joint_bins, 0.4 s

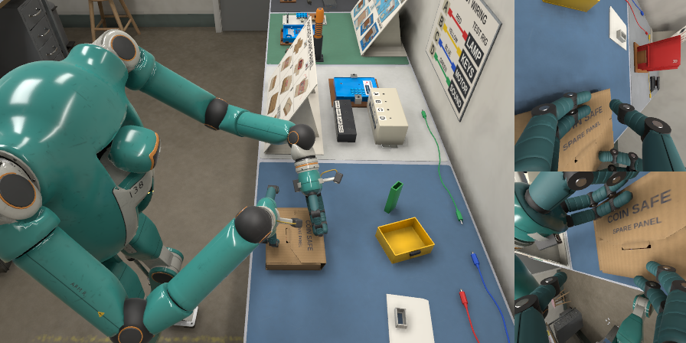R joints 42 21 -23 101 64 -83 139, 455 19 95, 8 70 -71, 2 -72 -70, 104, tips 0 -57 146, 12 71 144, -12 57 147. L joints 47 22 -23 80 68 -64 123, 572 6 67, 29 -73 -62, -5 -66 75, 26, tips 0 22 145, 12 -21 146, -12 -21 147. Torso joints 481. Base. Camera 534 -596 881, -13 69 -72, 99 15 -3

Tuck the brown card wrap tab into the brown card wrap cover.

132 132 109 141 95 145 111 196 128 128 128 128 113 131 128 128 128 128 128 128 128 128 128 128 71 128 128 128 128 128 128 128 128 128 128 128 128 128
